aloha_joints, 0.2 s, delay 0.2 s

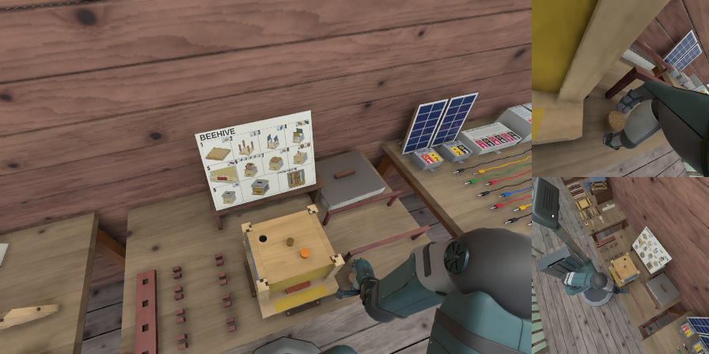R joints -50 52 131 -40 0, 322 331 29, 0 0 -100, 65 76 0, 54, tips 15 12 124, 21 81 125, 4 81 125. Torso joints 689. Base. Head 70 53. Camera -34 243 873, 21 57 -80, 94 -35 0
[-0.866, 0.903, 2.292, -0.701, -0.005, 0.56, 0.015, 0.012, 0.124, 0.021, 0.081, 0.125, 0.004, 0.081, 0.125, 0.689, 0.000, 0.000, 0.000, 1.217, 0.919]

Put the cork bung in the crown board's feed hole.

[-0.869, 0.903, 2.292, -0.701, -0.002, 0.21, 0.015, 0.030, 0.124, 0.021, 0.064, 0.126, 0.004, 0.064, 0.125, 0.689, 0.000, 0.000, 0.000, 1.216, 0.919]
